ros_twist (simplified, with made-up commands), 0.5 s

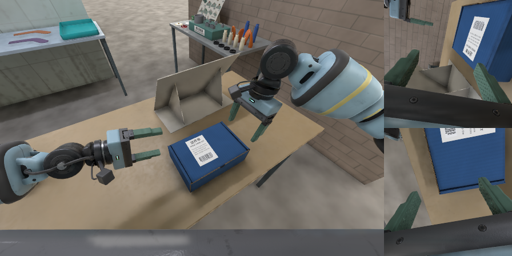R 473 -162 1017, -8 13 -99, 85 53 1, 90. L 416 103 1010, 39 -89 -23, -10 20 -97, 86. Base. Head 0 49. Camera 164 0 1364, 66 0 -75, 0 -100 0

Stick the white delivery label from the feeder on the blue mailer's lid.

right_twist: {linear: {x: 0.052, y: -0.123, z: 0.073}, angular: {x: 0.00, y: 0.00, z: 0.00}}
right_gripper: {position: 0.090}
left_twist: {linear: {x: 0.014, y: 0.052, z: 0.032}, angular: {x: 0.01, y: 0.00, z: -0.06}}
left_gripper: {position: 0.086}
cmd_vel: {linear: {x: 0.000, y: 0.000}, angular: {z: 0.000}}
head: {pan: 0.00, tilt: 0.00}
